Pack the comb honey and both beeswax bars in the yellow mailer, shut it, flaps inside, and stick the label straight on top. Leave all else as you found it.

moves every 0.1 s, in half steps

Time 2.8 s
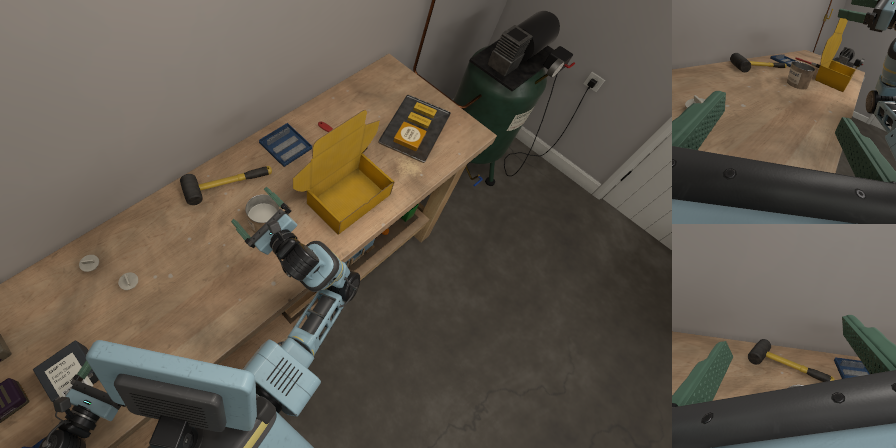C560 R463760408436507576568459561110e529825382 L391796315534508594594496466110e334800197

hold
R500496500 L500496500
R502486498e500488500 L502486500e504480496
R502474498e500476498 L502474498e508462495
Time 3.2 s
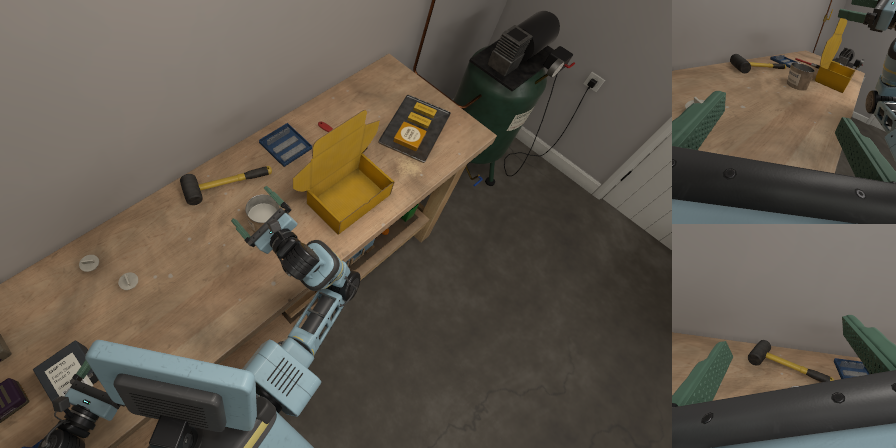C560 R463758408436507576568459561110e529824382 L391794315534508594594496466110e335798197

R502464498e502466498 L502462498e511448493
R500456498e504456496 L500456498e513440491
R502446500e508446497 L500448500500500500500e515430491
R502444500e508444495 L500444500e515430491
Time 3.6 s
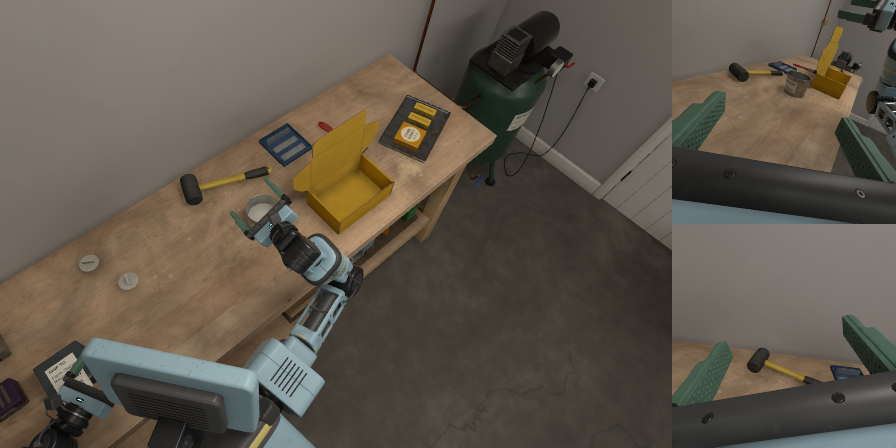C560 R463747407436507576568459561110e530814381 L392783315534507594594497466110e337785195

R500452500500500502500e506452496 L500452500e513440493
R498462500e504462496 L500462500e508452495
R500462500e504462496 L500462500e508452497
R500454500e504454496 L500454500500500502500e510444495
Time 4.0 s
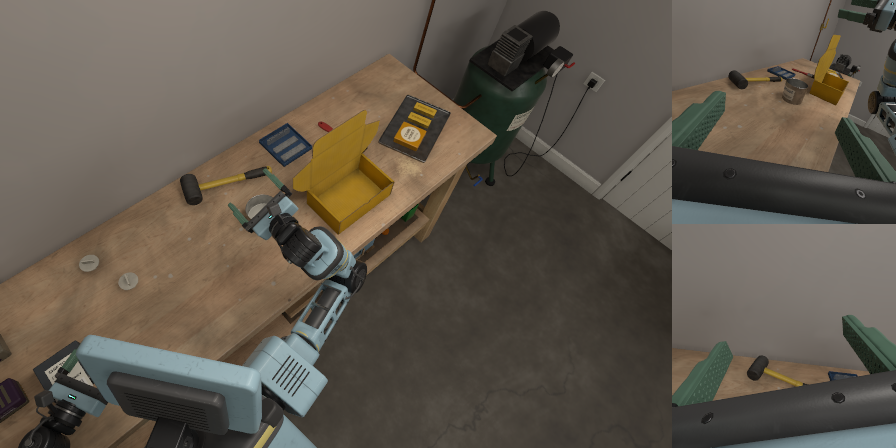C560 R463738407436506576568459561110e532804381 L392774315534508594594496466110e340773193

R500454500e504452496 L500452500e510444495
R500456500e504456496 L500456500e510448495
R500462500e504460498 L500462500e508454497
R500460500e504462496 L500462500e508454497
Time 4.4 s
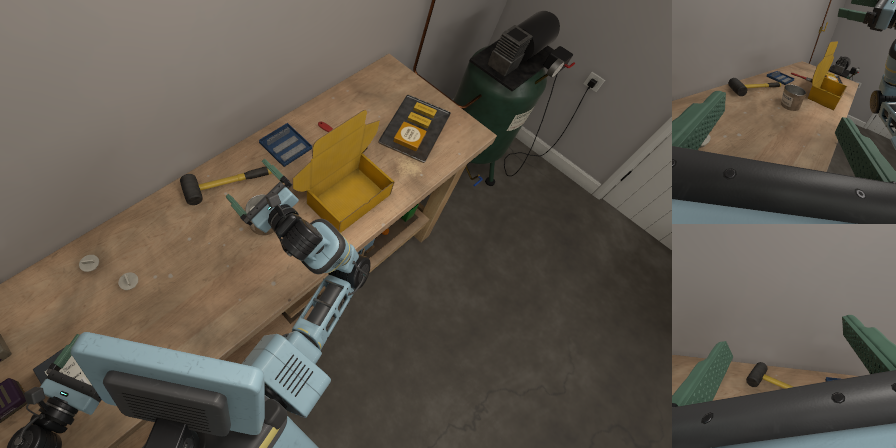C560 R463729407436506576568459561110e533794380 L392764315534508594594497466110e342762192

R500458500e504458496 L500458500e508452497
R500460500e504460496 L500460500e508454497
R500462500e504462496 L500464500e508456497
R500464500e504464496 L500464500e508456497
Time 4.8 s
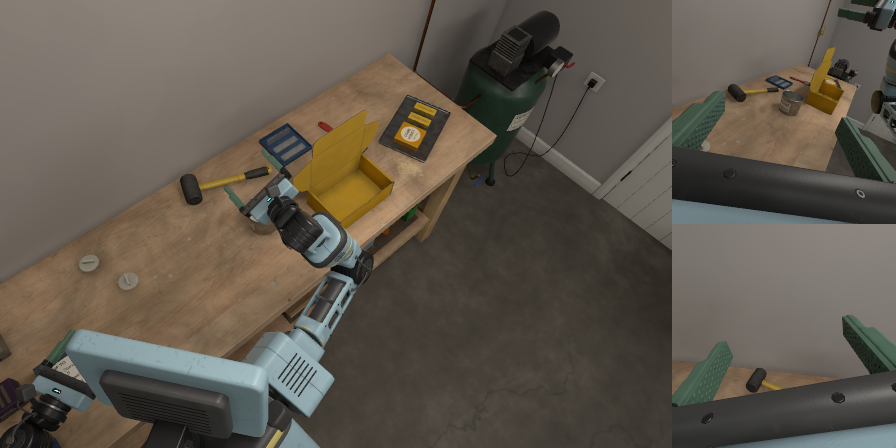C560 R463720407436506576568459561110e534785379 L392756315534508594594497466110e344752192

R500464500e502464496 L498464500e508456497
R498472502e500470498 L498470500e504462498
R496482502500500498500e498480500 L498482502500500498500e502474500
R496496502 L498496504
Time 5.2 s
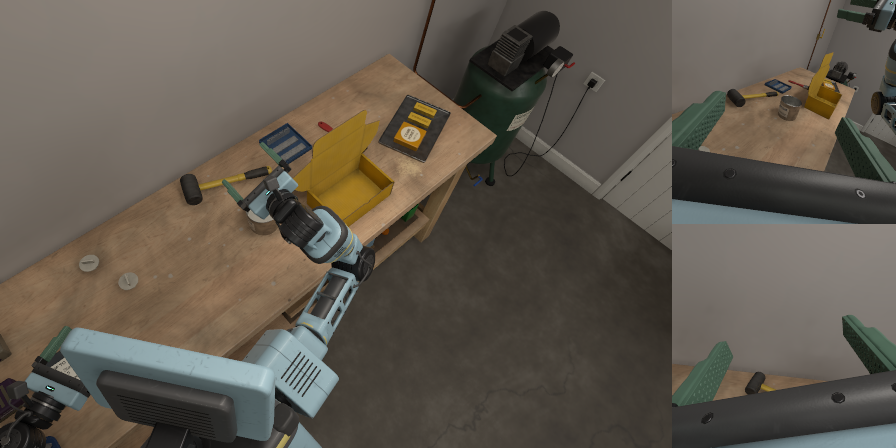C560 R463715408436507576568459561110e534779379 L391751315535507594594496466110e345744191

R496502504 L498504502
hold
hold
hold
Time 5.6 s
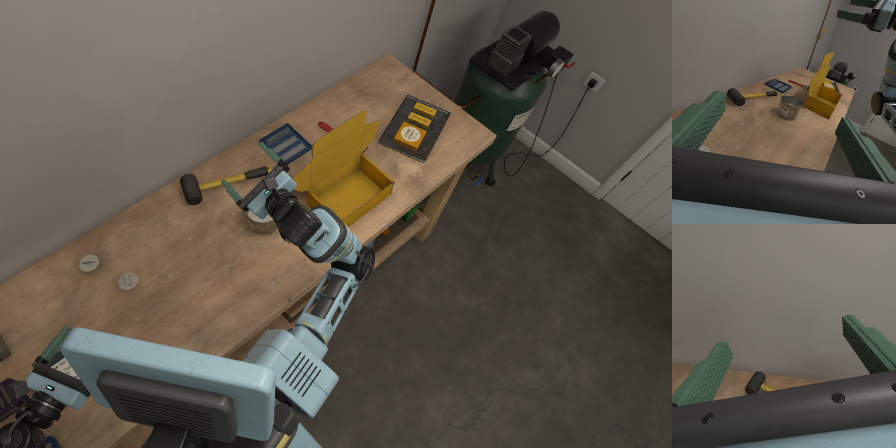C560 R462715408436507576568459561110e534779379 L391751315535507594594496466110e345744192

R502498498
B500499500
B500498500
B499496499
B499494499
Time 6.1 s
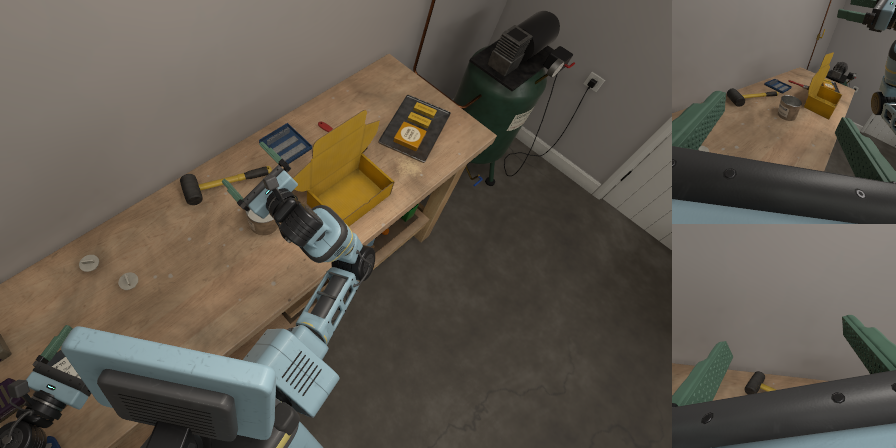C560 R463715408436507576568459561110e534779379 L392751316535507594594496466110e345744192

B498491499
B498489498
B498488498
B498487498
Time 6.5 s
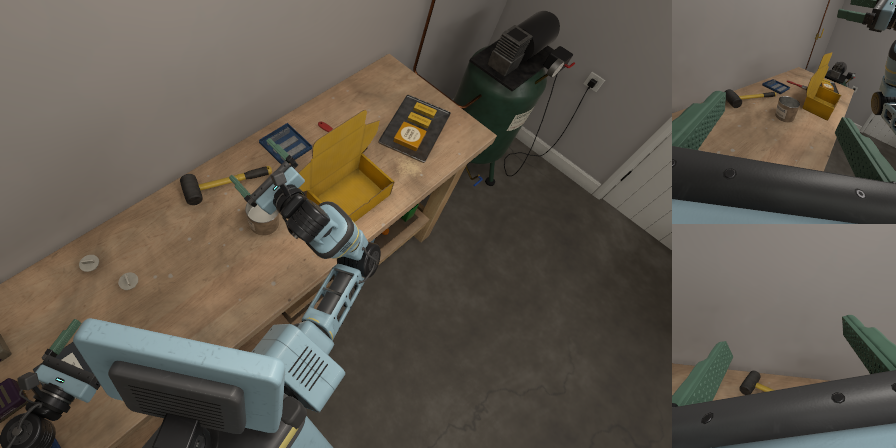C560 R467715412436507577568459560110e538779382 L395751319535507593594496465110e348744196

B497485497
B497483497
B496481497
B496479497
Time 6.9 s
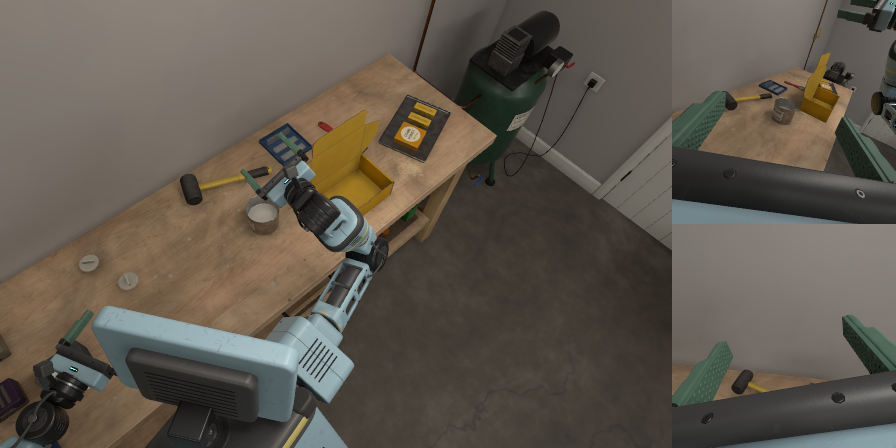C560 R474715417437507577569459560110e544779387 L401751325536507593593496464110e353744202

B496478496
B496476496
B496474496
B495473496
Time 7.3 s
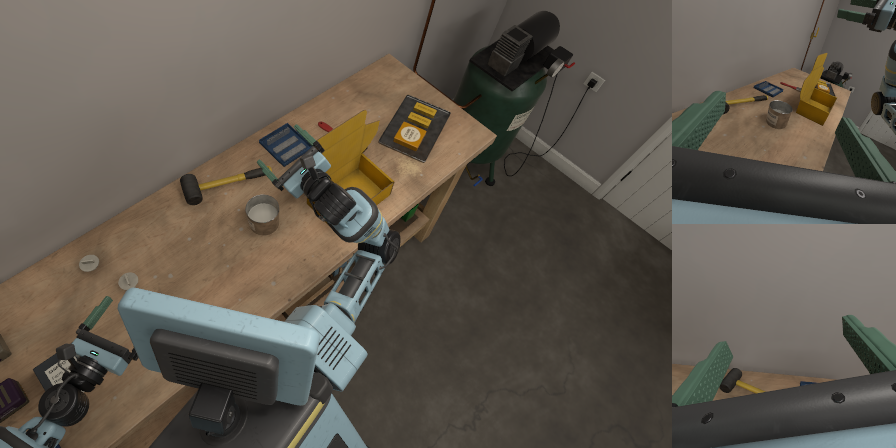C560 R483715424438507578569459559110e553779393 L409751333537507593593496463110e360744211

B495472495
B494471495
B494469495
B494468495
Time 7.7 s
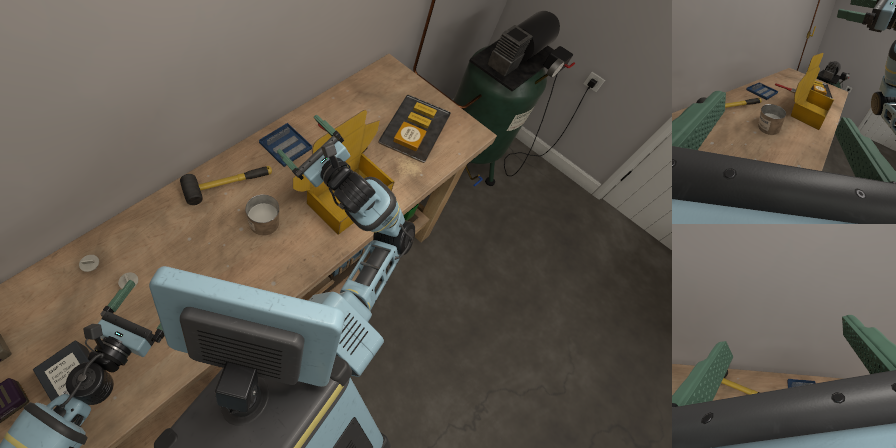C560 R495715433439507579570459558110e565779401 L420751343538507592592496462110e368744221

B494467494
B494465494
B494464494
B493464494
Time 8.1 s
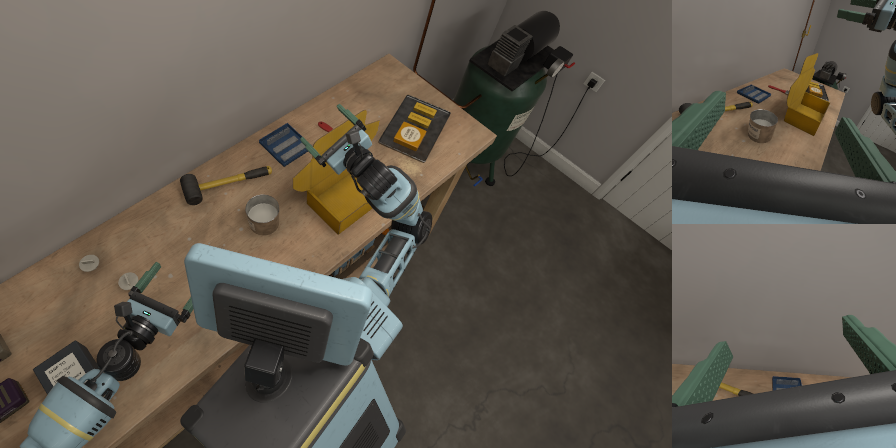C560 R509715443440507580571459557110e578779410 L432751355540507591592496460110e379744234

B493463494
B493462494
B493461493
B493460493
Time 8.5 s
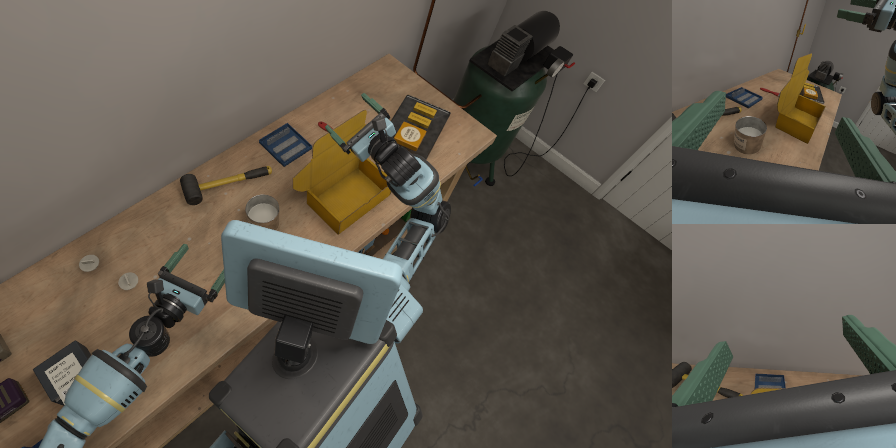C560 R524715454442507581572459555110e593779420 L446751367542507591591496459110e390744247

B492460493
B492460494
B492459493
B493459493
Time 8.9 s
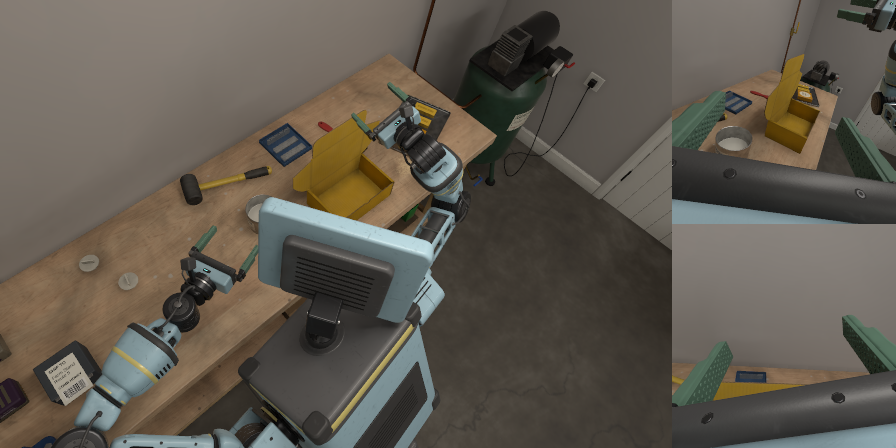C560 R541715465444507582574459554110e609779430 L461751380543507590590496457110e403744261

B493459493
B493459493
B492459493
B492459493
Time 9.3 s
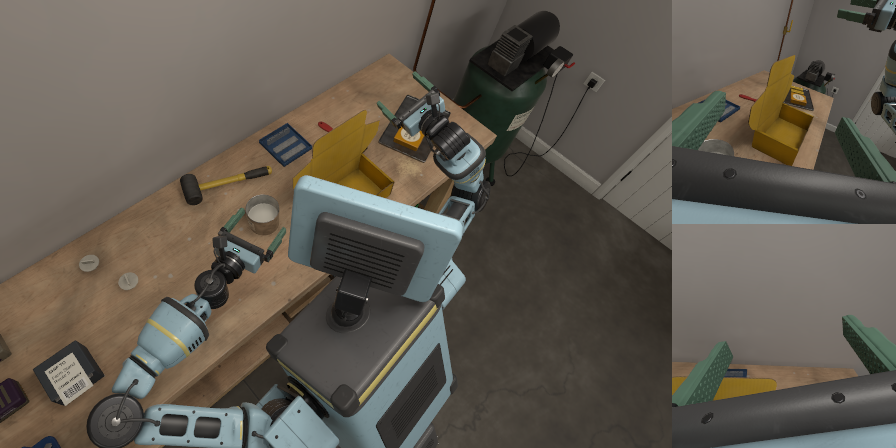C560 R559715477445507583575459552110e626779439 L477751393545507589589496455110e416744276

B492459494
B493459494
B493460493
B493460493
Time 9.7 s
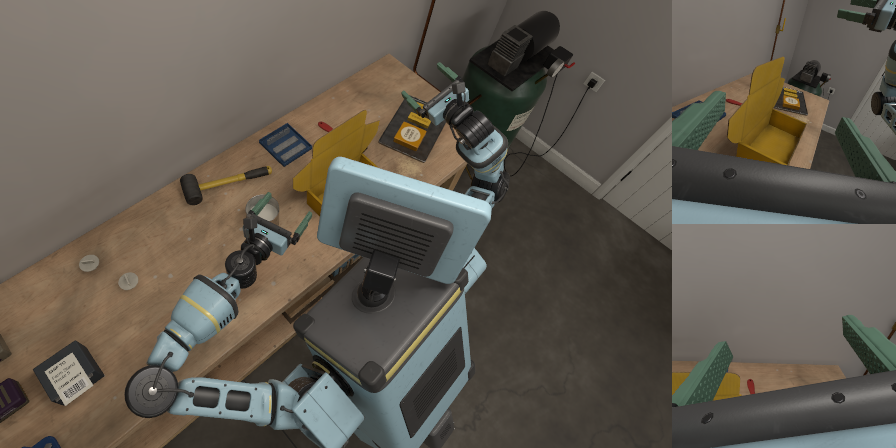C560 R576715487447507585576459551110e642779449 L493751406547507588588496453110e429744289

B493461493
B493461494
B492462494
B493463494
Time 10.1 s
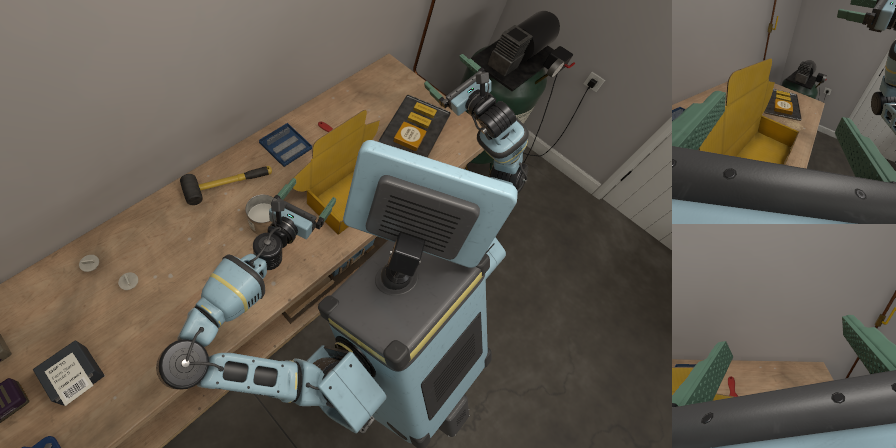C560 R593715497449507586577459549110e659779457 L508751417549507587587496451110e442744302

B493463494
B494464494
B494465494
B494467494
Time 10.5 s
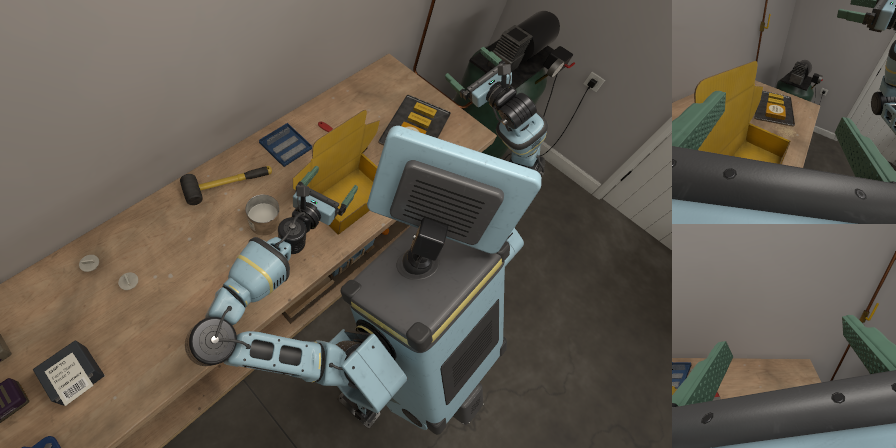C560 R609715506450507586578459548110e673779465 L522751428550507586586496450110e455744314

B494468495
B494469495
B494470495
B495471495
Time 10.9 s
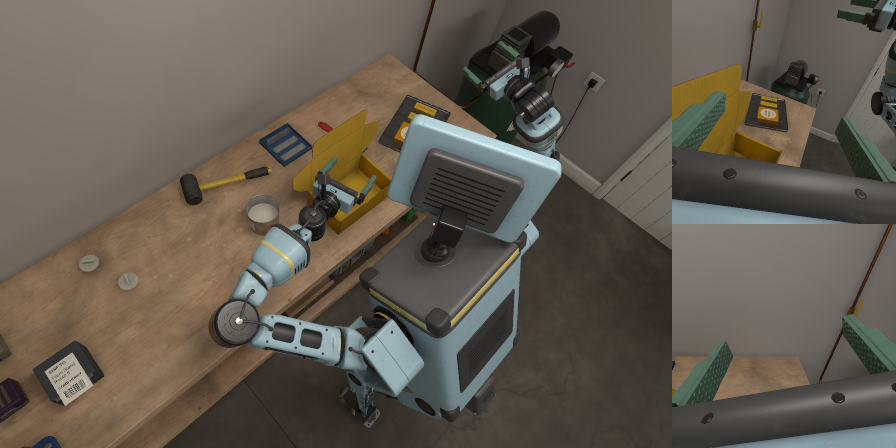C560 R623715514452507587578459547110e687779472 L535751436552507585586496448110e466744324

B495473495
B495474496
B495476496
B496477496
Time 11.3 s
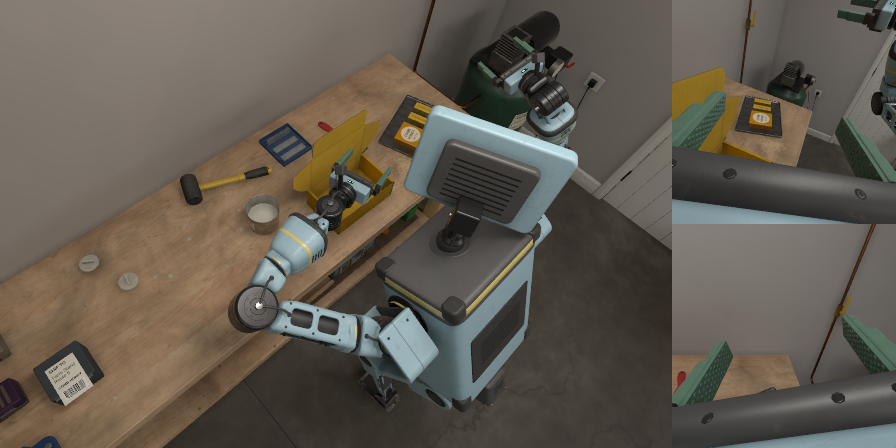C560 R634715520453507588579459546110e698779477 L546751443553507585585496447110e475744332

B497479496
B497481497
B497483498
B497484498
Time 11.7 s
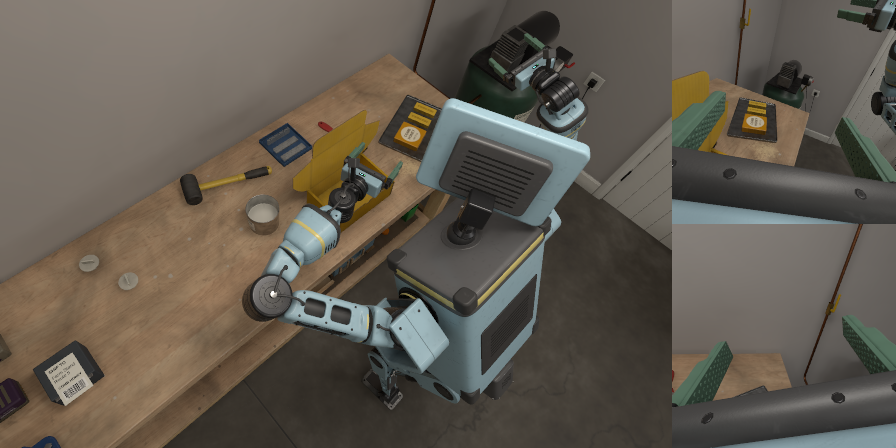C560 R643715524454507588579459545110e706779481 L553751449554507584584496447110e482744338

B497486497
B497487497
B498489498
B499491499
